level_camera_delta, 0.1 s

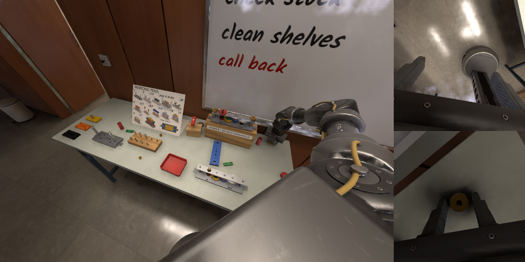R 515 705 576, 18 97 19, 72 0 -69, 41. L -574 273 86, 0 100 0, 88 0 47, 110. Base. Head -28 46. Camera 721, 0 72 70, 100 0 0

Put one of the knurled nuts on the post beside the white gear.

R501499500500500500478 L500500500 B500500500
